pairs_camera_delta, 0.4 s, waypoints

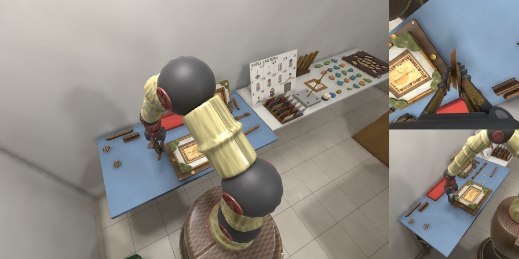R -189 106 919, -1 58 81, -100 -5 2, 12. Base. Camera 899, 0 -58 -81

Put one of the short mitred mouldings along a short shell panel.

position x=+101 y=+8 z=-1 rotation rx=+0.0 ry=-13.3 rz=-19.5 grip=-12 | base forward=+0 left=+0 turn_left=+0.0
